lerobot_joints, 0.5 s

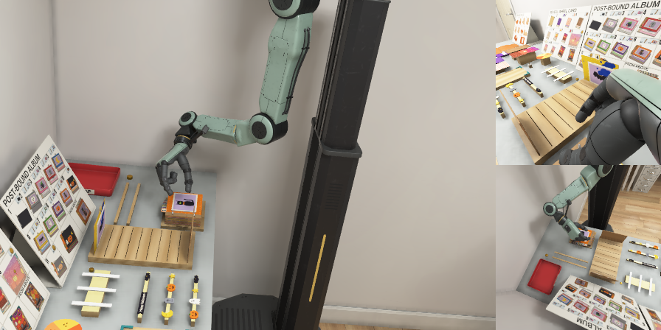R joints 41 -3 81 52 -102 -58, 362 -10 128, -33 60 -73, 85 53 6, 29, tips 20 23 149, 20 89 150, 8 53 89, -13 49 79. Torso joints 826. Base. Camera 316 1598 1071, -9 -88 -46, -99 4 12
{"j1.pos": 40.7, "j2.pos": -2.6, "j3.pos": 80.6, "j4.pos": 51.8, "j5.pos": -102.4, "j6.pos": -58.5, "grip.pos": 25, "thumb_x.pos": 19.9, "thumb_y.pos": 23.0, "thumb_z.pos": 148.9, "index_x.pos": 19.9, "index_y.pos": 89.3, "index_z.pos": 150.1, "middle_x.pos": 7.5, "middle_y.pos": 52.6, "middle_z.pos": 89.2, "ring_x.pos": -13.4, "ring_y.pos": 48.6, "ring_z.pos": 79.3, "t1.pos": 826.0, "forward.pos": 0.0, "left.pos": 0.0, "turn_left.pos": 0.0}

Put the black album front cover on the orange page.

{"j1.pos": 48.8, "j2.pos": -8.4, "j3.pos": 78.6, "j4.pos": 59.4, "j5.pos": -99.9, "j6.pos": -50.6, "grip.pos": 3, "thumb_x.pos": 19.5, "thumb_y.pos": 41.9, "thumb_z.pos": 149.0, "index_x.pos": 20.7, "index_y.pos": 74.2, "index_z.pos": 150.2, "middle_x.pos": 7.5, "middle_y.pos": 52.7, "middle_z.pos": 89.4, "ring_x.pos": -13.1, "ring_y.pos": 49.0, "ring_z.pos": 78.7, "t1.pos": 826.0, "forward.pos": 0.0, "left.pos": 0.0, "turn_left.pos": 0.0}
